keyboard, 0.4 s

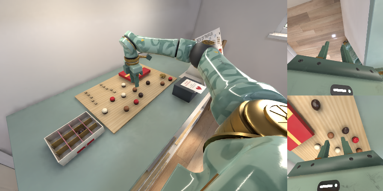R -48 356 506, 4 100 4, 52 1 -86, 38. L -518 351 -19, 0 100 0, 94 -1 34, 38. Base. Head -46 42. Camera 1240, 0 67 75, 100 0 0

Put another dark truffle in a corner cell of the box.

R> d11 f1 w13 q1 B 0 0 0.1
